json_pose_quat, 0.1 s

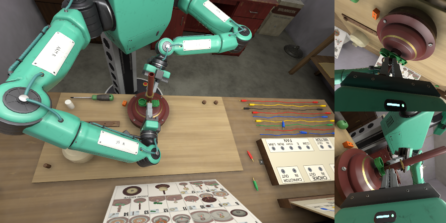R 422 -227 134, -74 68 -1, 13 15 98, 2. L 376 -185 134, 35 -67 -66, 62 69 -37, 11. Base. Camera 662 -471 694, -26 44 -86, 70 70 15
{"right": {"position": [0.422, -0.227, 0.134], "rotation": [0.348, 0.218, -0.675, -0.613], "gripper": 0.002}, "left": {"position": [0.376, -0.185, 0.134], "rotation": [0.287, 0.259, 0.872, -0.299], "gripper": 0.011}, "base": [0.000, 0.000, 0.000]}

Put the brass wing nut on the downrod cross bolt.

{"right": {"position": [0.424, -0.230, 0.133], "rotation": [0.350, 0.222, -0.674, -0.612], "gripper": 0.000}, "left": {"position": [0.376, -0.184, 0.134], "rotation": [0.290, 0.257, 0.873, -0.298], "gripper": 0.000}}
